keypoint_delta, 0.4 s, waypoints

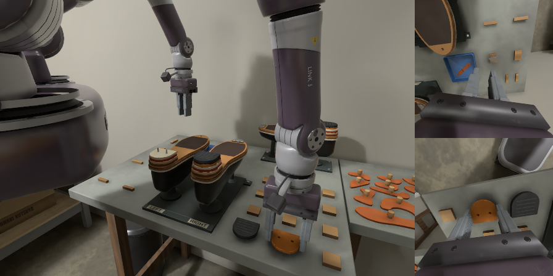R 157 338 360, 0 100 0, -90 0 44, 55. L -87 170 805, 0 100 0, -72 0 70, 24. Base. Camera 359, 0 32 95, 100 1 0

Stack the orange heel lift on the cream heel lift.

R500483501490501504508501495 L500500500
